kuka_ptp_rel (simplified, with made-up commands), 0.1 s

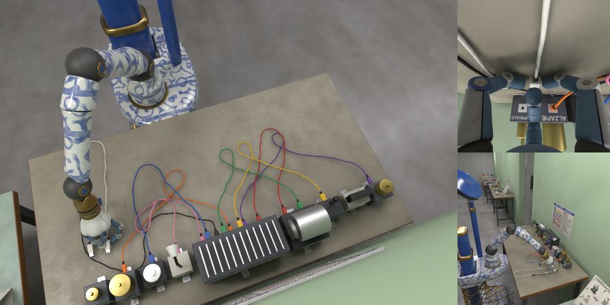R joints 34 34 4 97 32 22 -114, 612 -265 10, 54 -5 -84, 49 83 26, 28, tips 0 -23 133, 20 12 133, 18 -10 96. Torso joints 402. Base. Camera 862 32 1086, -37 15 -92, 34 94 2

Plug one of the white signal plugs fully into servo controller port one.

PTP_REL {A1 -0.05, A2 0.06, A3 -0.04, A4 -0.08, A5 -0.03, A6 0.03, A7 0.05}
GRIP(3.6)
SET_thumb({thumb_x 0.0, thumb_y 4.5, thumb_z 1.0})
SET_index({index_x -1.9, index_y -1.1, index_z -0.9})
